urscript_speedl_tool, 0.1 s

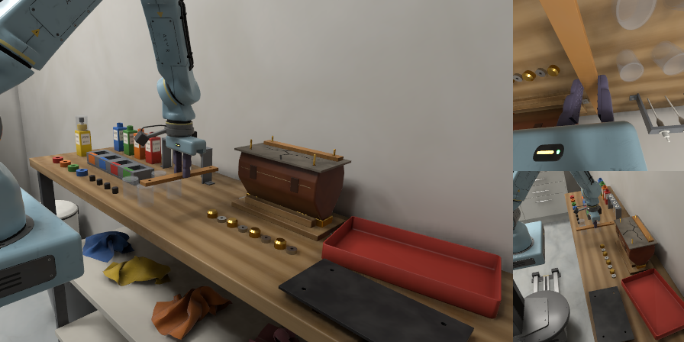R -176 258 851, -1 100 -1, -74 0 67, 23. Base. Camera 350, 1 28 96, 100 -5 0

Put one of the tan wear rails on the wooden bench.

speedl(in_tool([-0.004, 0.000, 0.166, 0.00, 0.00, 0.00]), a=5)
rq_move(255)
set_base([0.000, 0.000, 0.00])
